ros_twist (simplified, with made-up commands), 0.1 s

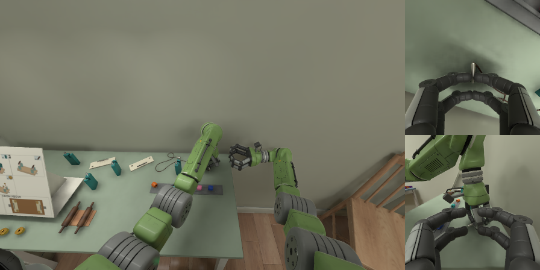R 612 -112 100, -1 100 -4, 100 1 0, 16, tips 18 -16 131, 18 16 131, -18 16 131, -18 -16 130. L 632 -9 10, 12 4 -99, -40 92 0, 1, tips 18 9 130, 18 -9 130, -18 -6 131, -18 6 131. Base. Camera 120 1 665, 75 2 -66, 3 -100 0

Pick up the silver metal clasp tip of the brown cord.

right_twist: {linear: {x: 0.000, y: 0.000, z: 0.000}, angular: {x: 0.00, y: 0.00, z: 0.00}}
right_gripper: {position: 0.016}
right_thumb: {thumb_x: 0.000, thumb_y: 0.000, thumb_z: 0.000}
right_index: {index_x: 0.000, index_y: 0.000, index_z: 0.000}
right_middle: {middle_x: 0.000, middle_y: 0.000, middle_z: 0.000}
right_ring: {ring_x: 0.000, ring_y: 0.000, ring_z: 0.000}
left_twist: {linear: {x: -0.013, y: -0.013, z: 0.060}, angular: {x: -0.13, y: -0.14, z: 0.45}}
left_gripper: {position: 0.000}
left_thumb: {thumb_x: 0.000, thumb_y: 0.000, thumb_z: 0.000}
left_index: {index_x: 0.000, index_y: 0.000, index_z: 0.000}
left_middle: {middle_x: 0.000, middle_y: 0.000, middle_z: 0.000}
left_ring: {ring_x: 0.000, ring_y: 0.000, ring_z: 0.000}
cmd_vel: {linear: {x: 0.000, y: 0.000}, angular: {z: 0.00}}
